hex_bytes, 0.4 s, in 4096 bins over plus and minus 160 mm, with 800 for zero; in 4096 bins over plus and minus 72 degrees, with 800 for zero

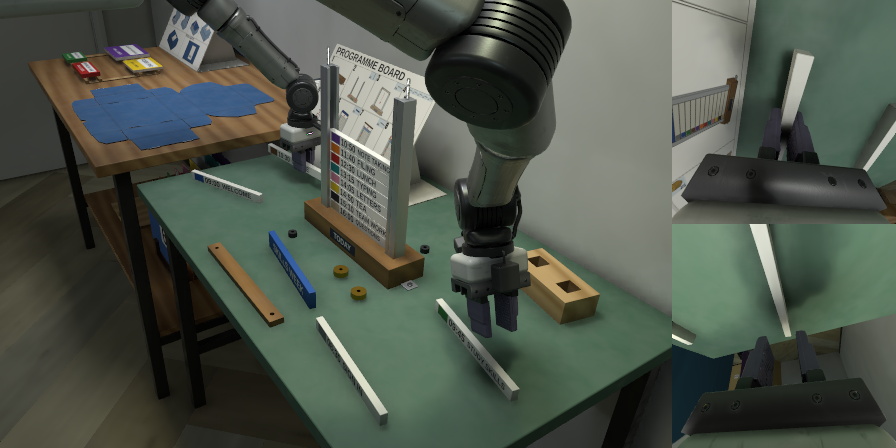R 227 533 653, 12 93 -35, 94 1 35, 30. L -72 575 1286, 0 100 0, -77 0 -63, 11. Camera 1337, 0 50 87, 100 -1 0

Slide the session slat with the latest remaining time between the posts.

801800800800800800AD5A23AE144F79E7FF81DFF0
